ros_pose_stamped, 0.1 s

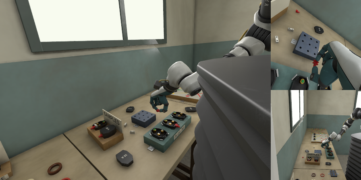R 242 -441 77, 0 0 -100, 77 -64 0, 8, tips 16 30 107, 18 62 109, 6 45 62, -10 43 56, -22 41 51. Base. Camera 186 134 375, 26 -92 -30, -97 -24 -9
pose: {position: {x: 0.2417, y: -0.4406, z: 0.0772}, orientation: {x: 0.906, y: 0.423, z: -0.002, w: 0.001}}
gripper: {position: 0.0080}
thumb: {thumb_x: 0.0163, thumb_y: 0.0304, thumb_z: 0.1071}
index: {index_x: 0.0178, index_y: 0.0616, index_z: 0.1086}
middle: {middle_x: 0.0063, middle_y: 0.0453, middle_z: 0.0624}
ring: {ring_x: -0.0101, ring_y: 0.0434, ring_z: 0.0557}
little: {little_x: -0.0220, little_y: 0.0414, little_z: 0.0512}
base: {forward: 0.0000, left: 0.0000, turn_left: 0.000}

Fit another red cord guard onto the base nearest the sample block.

pose: {position: {x: 0.2265, y: -0.3873, z: 0.0752}, orientation: {x: 0.889, y: 0.458, z: -0.001, w: 0.001}}
gripper: {position: 0.0000}
thumb: {thumb_x: 0.0166, thumb_y: 0.0344, thumb_z: 0.1045}
index: {index_x: 0.0188, index_y: 0.0547, index_z: 0.1052}
middle: {middle_x: 0.0063, middle_y: 0.0445, middle_z: 0.0632}
ring: {ring_x: -0.0102, ring_y: 0.0437, ring_z: 0.0554}
little: {little_x: -0.0214, little_y: 0.0410, little_z: 0.0516}
